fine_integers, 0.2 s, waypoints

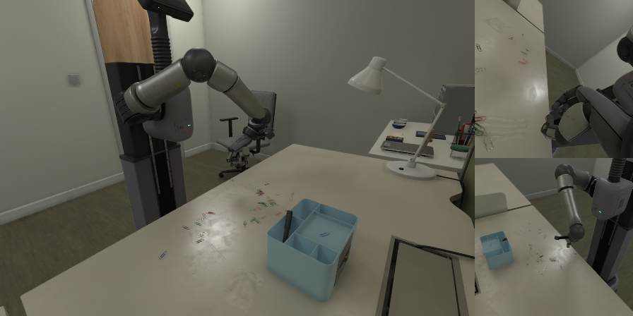R 355 30 80, 4 -8 -100, -63 -77 4, 4, tips 14 27 91, 15 51 92, 5 36 62, -8 34 55. Camera 774 -589 396, -53 77 -35, 83 56 -2
35465,2966,7952,28971,-10335,1033,374,1446,2745,9073,1490,5150,9154,509,3607,6232,-849,3351,5526

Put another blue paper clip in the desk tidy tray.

31976,5104,5461,27992,-12742,919,375,1450,2751,9072,1470,5115,9137,518,3637,6172,-848,3351,5536
